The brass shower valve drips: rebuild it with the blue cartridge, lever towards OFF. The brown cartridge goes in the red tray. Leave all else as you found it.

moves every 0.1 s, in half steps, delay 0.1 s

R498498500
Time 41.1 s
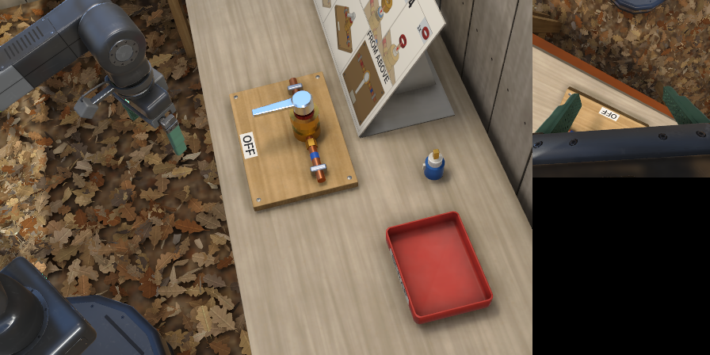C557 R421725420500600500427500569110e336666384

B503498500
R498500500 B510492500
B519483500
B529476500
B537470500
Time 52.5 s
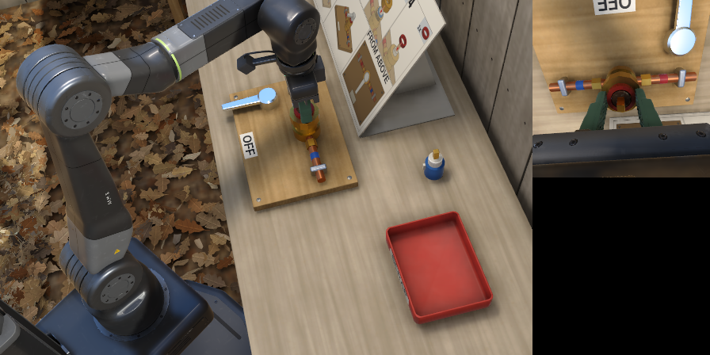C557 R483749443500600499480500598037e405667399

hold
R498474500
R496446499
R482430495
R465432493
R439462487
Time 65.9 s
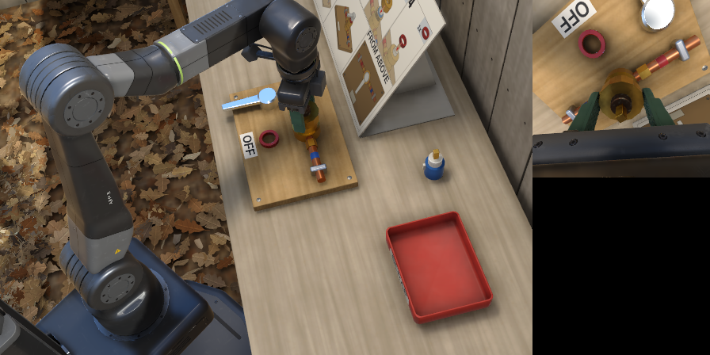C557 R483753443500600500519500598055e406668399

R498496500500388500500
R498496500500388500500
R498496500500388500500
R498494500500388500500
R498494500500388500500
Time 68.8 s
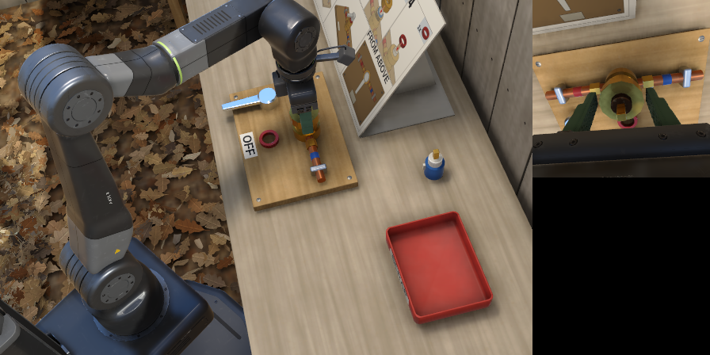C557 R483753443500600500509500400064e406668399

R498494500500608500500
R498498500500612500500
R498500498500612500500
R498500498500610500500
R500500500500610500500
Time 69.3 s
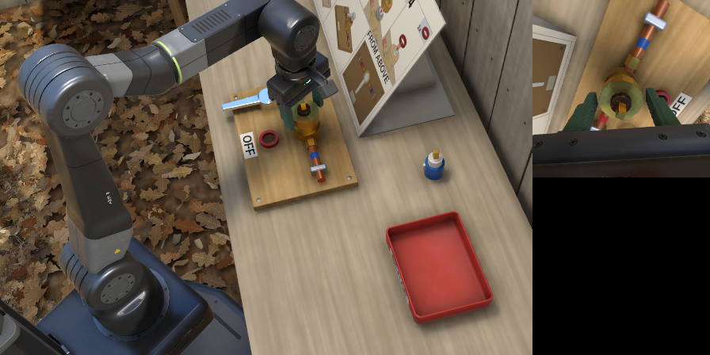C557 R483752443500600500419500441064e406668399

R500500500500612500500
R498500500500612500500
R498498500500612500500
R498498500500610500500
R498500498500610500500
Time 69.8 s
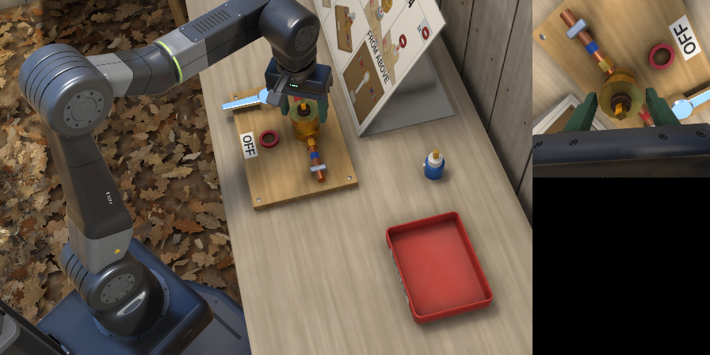C557 R483752443500600500410500543064e406668399

R498500498500612500500
R498500500500612500500
R498500500500612500500
R500500500500612500500
R500500500500610498500
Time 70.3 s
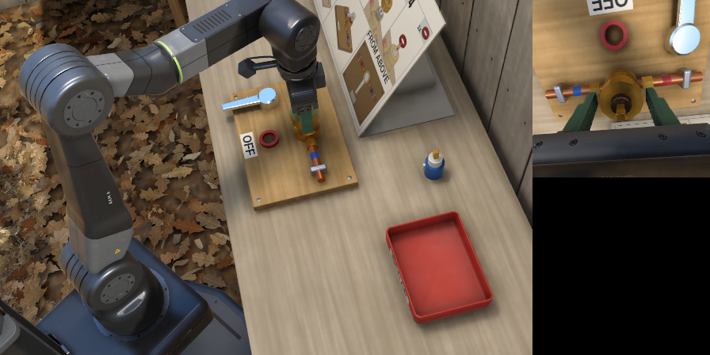C557 R483752443500600499496500600064e406668399

R498500500500610498500
R498498498502612500500
R498498498502612500500
R498500500500610500500
R498500500500610500500
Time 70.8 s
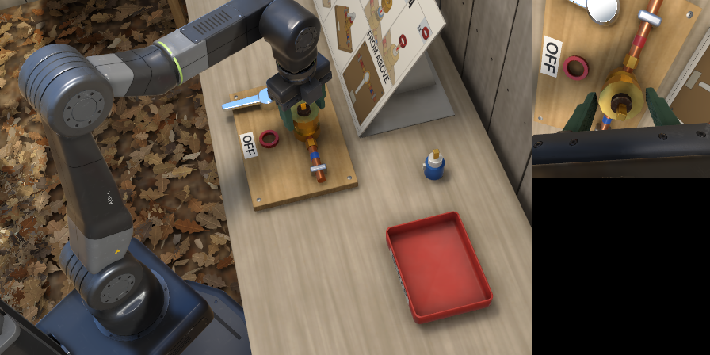C557 R483753443500600500586500551064e406668399

R498500500500612500500
R498498500500606500460
R498498500500568500460
R500500498500524500460
hold
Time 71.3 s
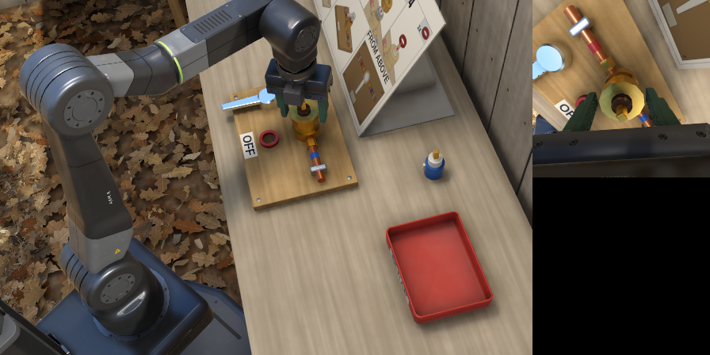C557 R483753443500600500596500471064e406668399

R498498500500500498460
R498498500500500498490
R498498500500494500490
R498498500500456500490
R498498500500414500500
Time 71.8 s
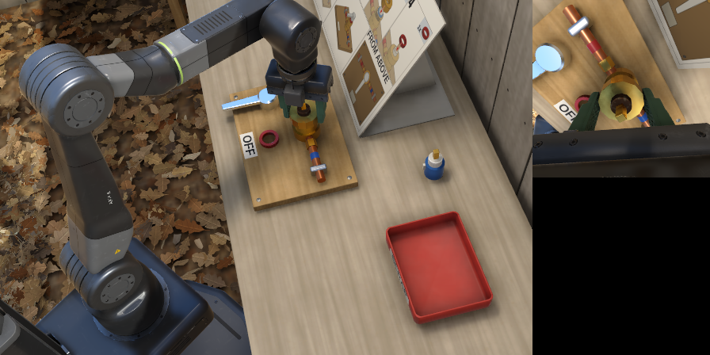C557 R483753443500600500597500476055e406668399

R498496500500394500500
R498496500500388500500
R498496500500388500500
R498496500500388500500
R498496500500388500500
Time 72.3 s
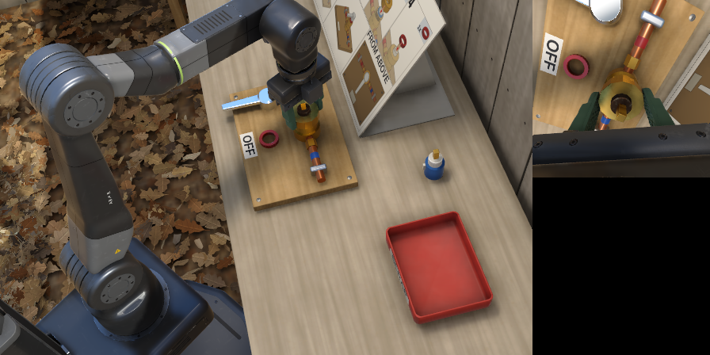C557 R483753443500600500570500571055e406668399

R498496500500388500500
R498496500500388500500
R498494500500390500500
R498494500500390500500
R498494500500388500500
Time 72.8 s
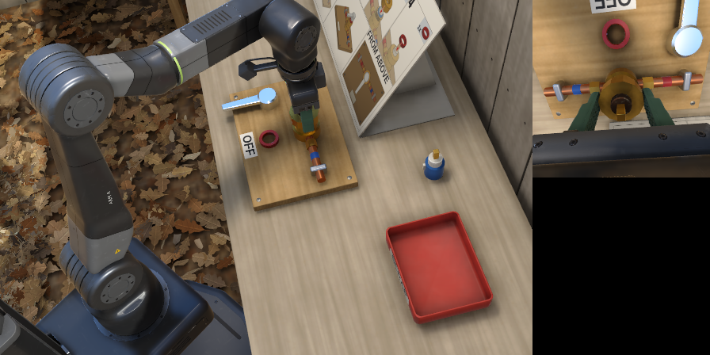C557 R483753443500600500471500596055e406668399

R498494500500388500500
R498494500500388500500
R498494500500388500500
R498492500500388500500
R498492500500390500500
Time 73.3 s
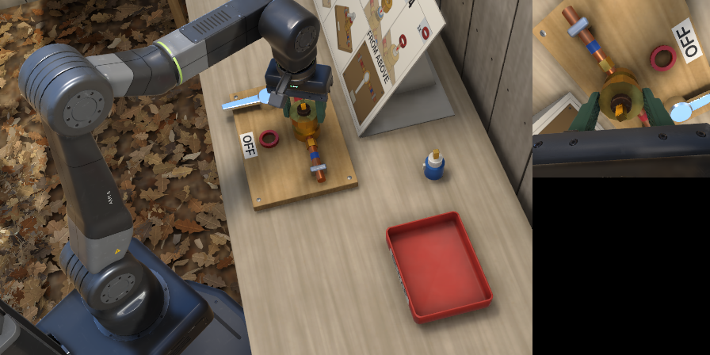C557 R483753443500600500402500519055e406668399

R498492500500390500500
R498492500500388500500
R498492500500388500500
R498492500500388500500
R498492500500388500500
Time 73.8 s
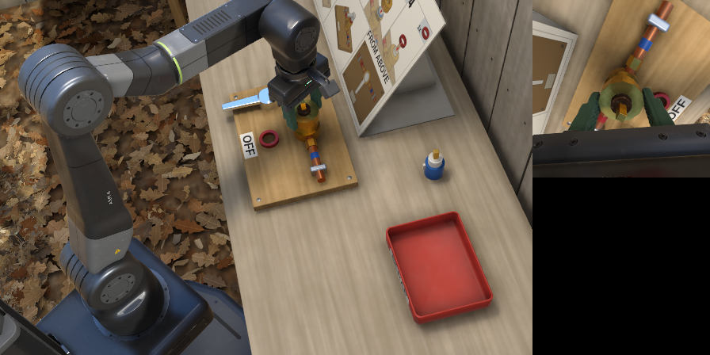C557 R483753443500600500436500423055e406668399

R498490500500388500500
R498490500500394500500
R498490500500432500500
R498490500500476500500
hold
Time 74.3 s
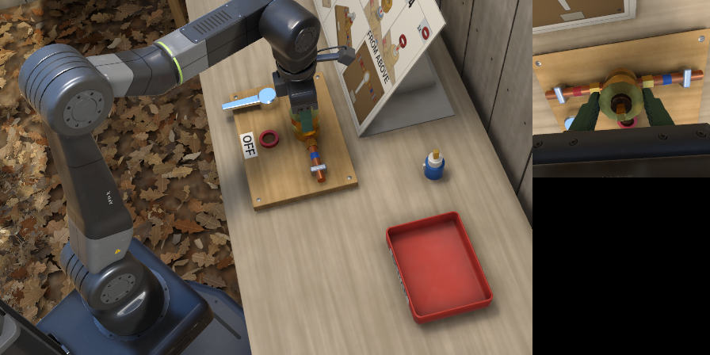C557 R483753443500600500515500401055e406668399

hold
R498498500
hold
hold
hold
R498498500500500500510
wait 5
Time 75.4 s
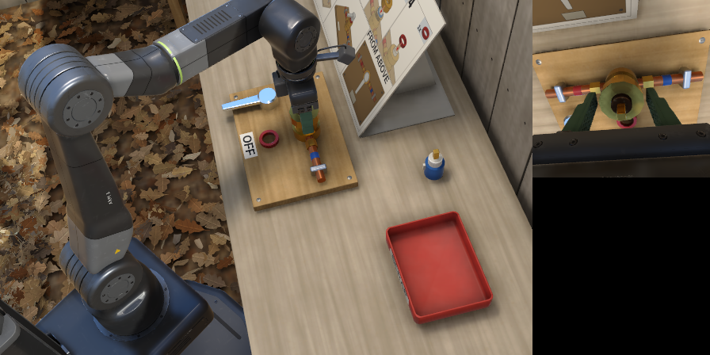C557 R483752443500600500515500401065e406668399

R498498498500514500500
R498496498500558500500
R498494500500596500500
R500496500500608500500
R500498500500610500500
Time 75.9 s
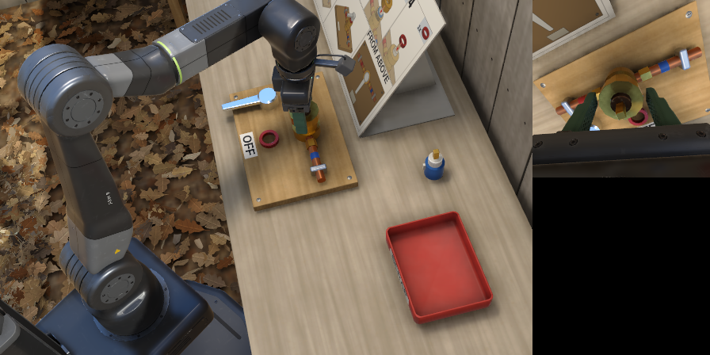C557 R483752443500600500475500403065e406668399

R498500498500612500500
R498500500500612500500
R498498500500612500500
R498498500500612500500
R498500498500610500500
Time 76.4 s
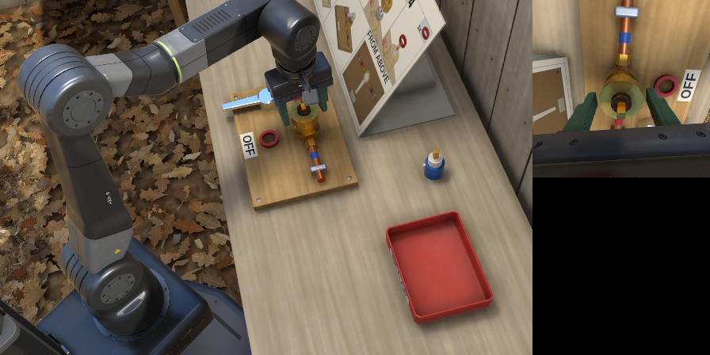C557 R483752443500600500403500476065e406668399

R498500498500610500500
R498500500500612500500
R498500500500612500500
R500500500500612500500
R500498500500610500500
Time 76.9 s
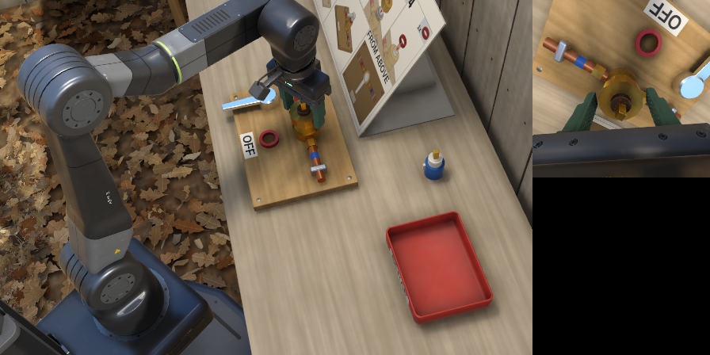C557 R483752443500600500441500581065e406668399

R498498500500610500500
R498500498502612500500
R498500498502612500500
R498500500500612500500
R498500500500612500500
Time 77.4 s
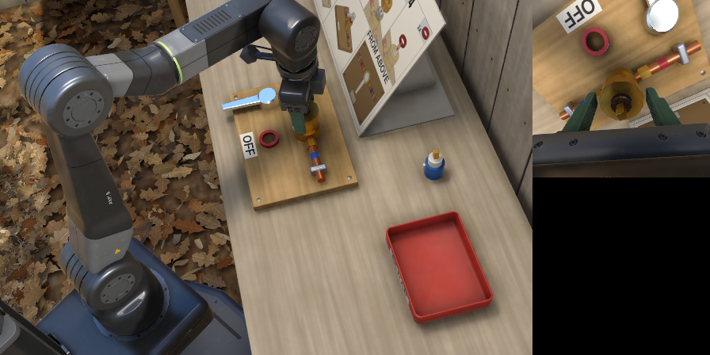C557 R483752443500600500533500594065e406668399

R498500500500610500500
R498498500500610500500
R500498500500612500500
R500500498500612500500
R498500498500596498460
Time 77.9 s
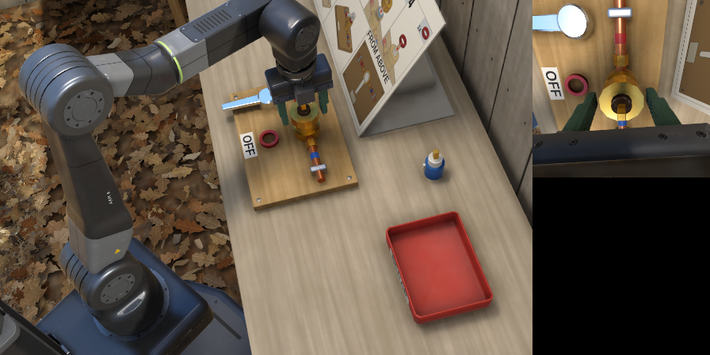C557 R483752443500600500599500515065e406668399

R498500500500554498460
R498498500500516500460
R498498500500502500460
R498498500500500500490
R498498500500500500490
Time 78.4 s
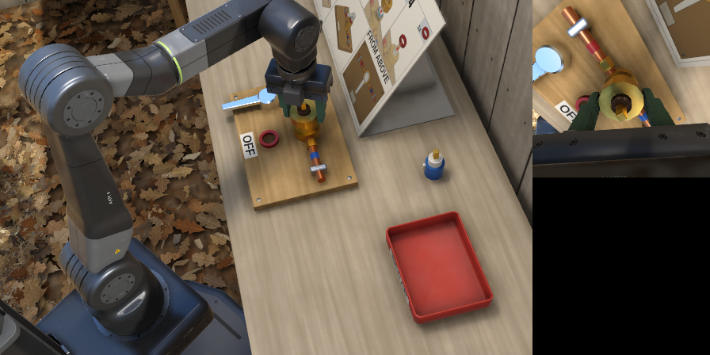C557 R483753443500600500595500470055e406668399

R498498500500484500490
R498498500500442500500
R498498500500404500500
R498496500500390500500
R498496500500390500500
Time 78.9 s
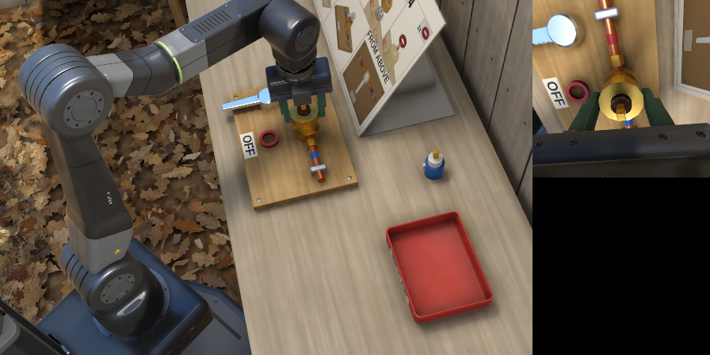C557 R483753443500600500598500521055e406668399

R498496500500390500500
R498496500500388500500
R498496500500388500500
R498496500500388500500
R498496500500388500500
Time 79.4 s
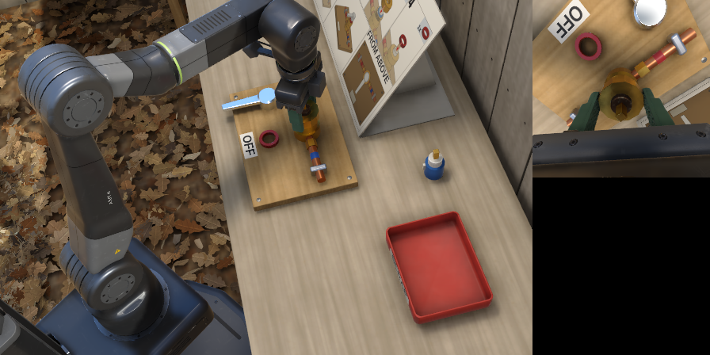C557 R483752443500600500528500596055e406668399

R498494500500388500500
R498494500500388500500
R498494500500390500500
R498494500500390500500
R498494500500388500500
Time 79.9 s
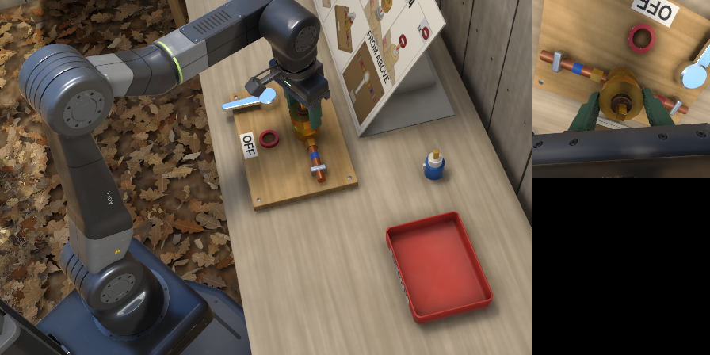C557 R483752443500600500429500571055e406668399

R498494500500388500500
R498494500500388500500
R498492500500388500500
R498492500500388500500
R498492500500388500500
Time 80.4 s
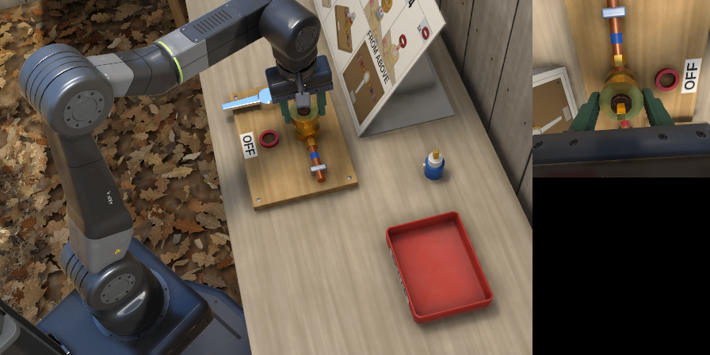C557 R483752443500600500404500470055e406668399

R498492500500390500500
R498492500500390500500
R498492500500388500500
R498492500500388500500
R498490500500402500500
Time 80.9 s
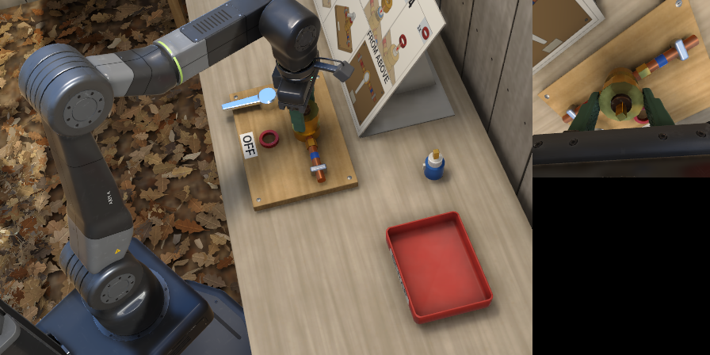C557 R483752443500600500481500402055e406668399

R498490500500446500500
R498492500500484500500
hold
hold
R498498500500500500500
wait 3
R498498500500500500510
R498498500500500500509
hold
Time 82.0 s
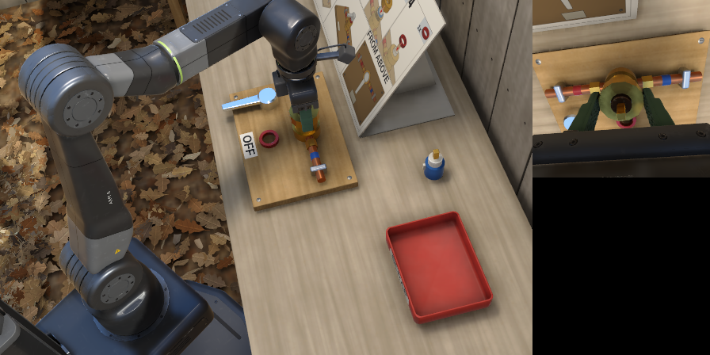C557 R483752443500600500516500401055e406668399

hold
R498498498500508500500
R498496498500548500500
R498494500500590500500
R498496500500608500500
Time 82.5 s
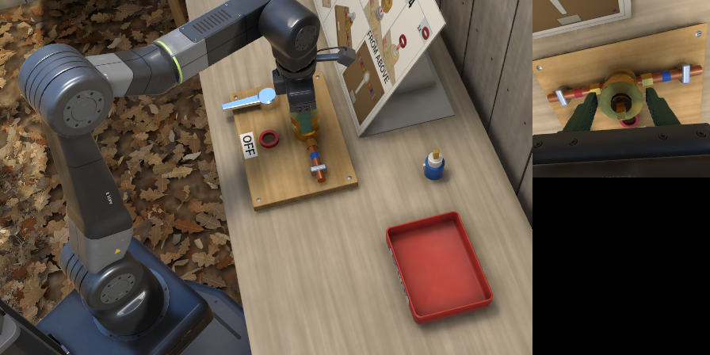C557 R483752443500600500500500400064e406668399

R498498500500612500500
R498500498500612500500
R498500498500612500500
R500500500500612500500
R500498500500612500500
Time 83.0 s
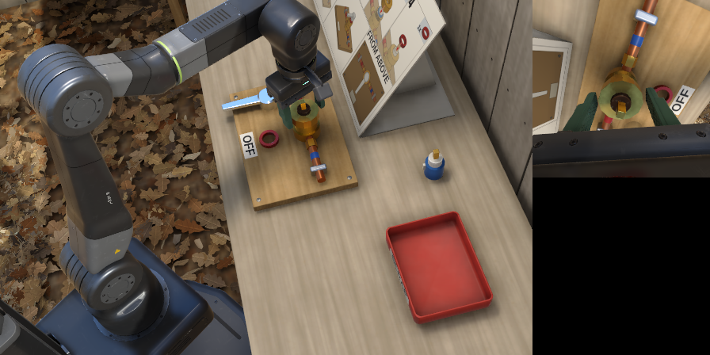C557 R483752443500600500412500452064e406668399

R498498500500610500500
R498500500500610500500
R498500500500612500500
R498500498500612500500
R498500498500612500500
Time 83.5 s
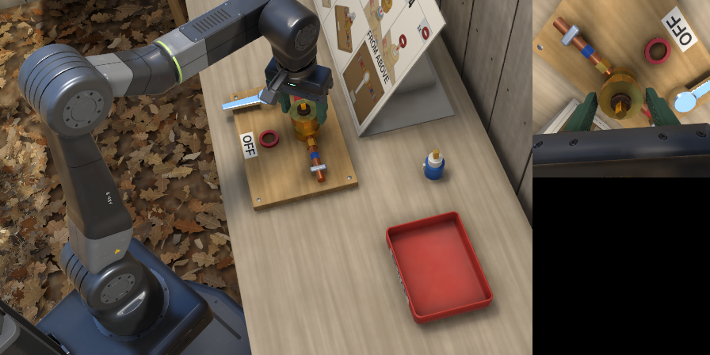C557 R483752443500600500416500554064e406668399

R498500500500612500500
R498498500500610500500
R500498500500610500500
R500500500500612500500
R498500498500612500500
